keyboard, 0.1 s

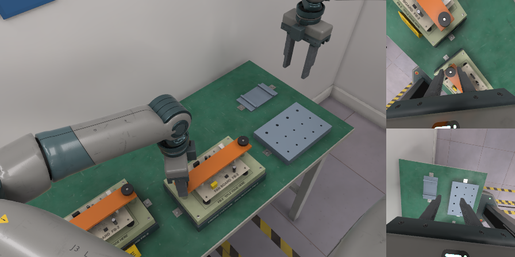R 270 616 729, 0 100 0, 61 0 -79, 60. L -80 685 385, 0 100 1, -10 -1 99, 43. Base. Camera 819, -6 77 64, 100 7 0

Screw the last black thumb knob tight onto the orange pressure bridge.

L> e10 x21
